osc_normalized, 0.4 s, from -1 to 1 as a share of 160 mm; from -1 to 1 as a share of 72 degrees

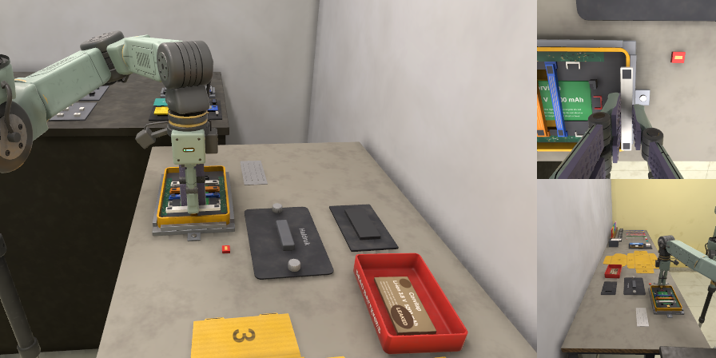R 536 20 65, 0 -1 -100, 0 -100 1, 11. Base. Camera 566 -630 459, 14 87 -47, 99 -14 3

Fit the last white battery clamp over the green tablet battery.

[-0.003, 0.331, -0.067, 0.000, 0.000, 0.000, 1.00, 0.000, 0.000, 0.000]
